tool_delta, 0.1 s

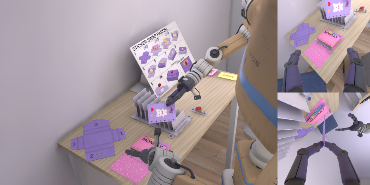R 56 675 944, -72 30 -63, 39 -57 -72, 0, tips 0 -7 145, 0 5 146. L -34 699 698, -19 60 78, 98 21 7, 126, tips 0 75 146, 0 -74 147. Base. Camera 820, -5 54 84, 99 10 0

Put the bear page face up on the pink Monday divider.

R508504525504487515500t500513493i500479488 L500500500 B500500500
